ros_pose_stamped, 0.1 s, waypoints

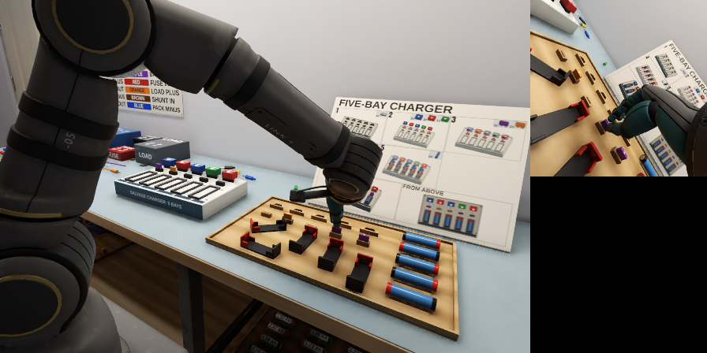R 481 -196 870, 26 2 -96, 90 35 25, 6, tips 11 26 105, 17 37 103, 3 53 105. Base. Camera -40 -338 1130, 82 48 -32, 51 -86 3
pose: {position: {x: 0.4811, y: -0.1960, z: 0.8695}, orientation: {x: 0.566, y: 0.814, z: 0.084, w: 0.104}}
gripper: {position: 0.0060}
thumb: {thumb_x: 0.0106, thumb_y: 0.0264, thumb_z: 0.1046}
index: {index_x: 0.0174, index_y: 0.0373, index_z: 0.1034}
middle: {middle_x: 0.0031, middle_y: 0.0527, middle_z: 0.1055}
base: {forward: 0.0000, left: 0.0000, turn_left: 0.000}

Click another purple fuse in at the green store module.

pose: {position: {x: 0.4817, y: -0.1960, z: 0.8694}, orientation: {x: 0.617, y: 0.779, z: 0.075, w: 0.085}}
gripper: {position: 0.0137}
thumb: {thumb_x: 0.0124, thumb_y: 0.0267, thumb_z: 0.1049}
index: {index_x: 0.0176, index_y: 0.0521, index_z: 0.1059}
middle: {middle_x: 0.0031, middle_y: 0.0524, middle_z: 0.1054}
base: {forward: 0.0008, left: 0.0006, turn_left: 0.001}
